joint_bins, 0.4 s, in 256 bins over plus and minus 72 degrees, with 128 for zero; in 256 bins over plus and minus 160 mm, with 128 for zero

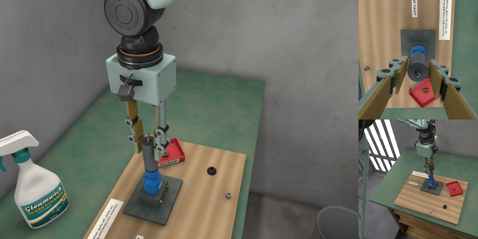R joints 1 32 99 0 49 -83, 796 -18 229, 0 0 -100, 99 -14 0, 45. Torso joints 148. Camera 555 454 727, 25 -74 -62, -95 -32 0

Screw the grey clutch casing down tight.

128 128 128 128 128 66 65 128
